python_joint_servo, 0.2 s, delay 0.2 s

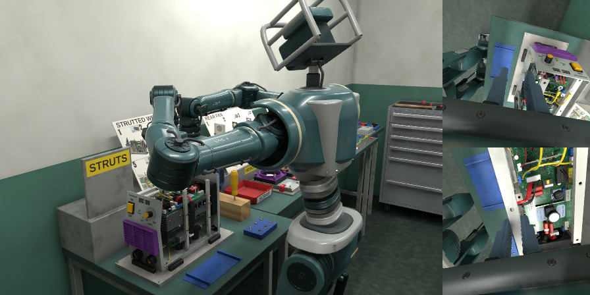R joints 98 -15 -91 77 -82 89 1, 352 172 1090, 0 0 -100, 100 2 0, 15. L joints 126 90 -104 134 -74 106 -42, 280 344 1146, 0 0 -100, 100 2 0, 26. Torso joints 484. Base. Camera -421 1026 1480, 59 -77 -26, -80 -60 -2
right.servo_j([1.713, -0.266, -1.586, 1.339, -1.427, 1.552, 0.013])
right.gripper.move(0.015)
left.servo_j([2.199, 1.578, -1.807, 2.345, -1.292, 1.845, -0.741])
left.gripper.move(0.026)
torso.move(0.484)
base.move(0.000, 0.000, 0.000)

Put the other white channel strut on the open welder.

right.servo_j([1.703, -0.265, -1.595, 1.333, -1.435, 1.542, 0.005])
right.gripper.move(0.000)
